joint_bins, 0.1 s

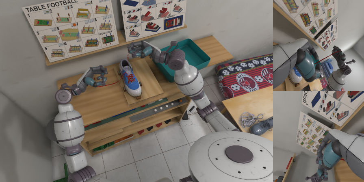R joints 82 16 -22 111 56 -55 100, 791 72 1202, 3 99 12, 98 0 -20, 0, tips 23 51 134, 28 65 136, 9 56 79. L joints 73 37 -10 90 119 -69 35, 772 204 1084, -37 -93 2, -93 37 -1, 9, tips 24 -36 133, 26 -77 135, 9 -54 93. Torso joints 316. Base. Camera 176 271 1826, 51 -20 -84, -37 -93 0

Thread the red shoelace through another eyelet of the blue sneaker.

128 128 128 128 128 128 128 0 128 128 128 128 128 128 128 128 128 123 116 130 130 133 145 128 16 128 128 128 128 127 128 128 127 129 128 128 128 128
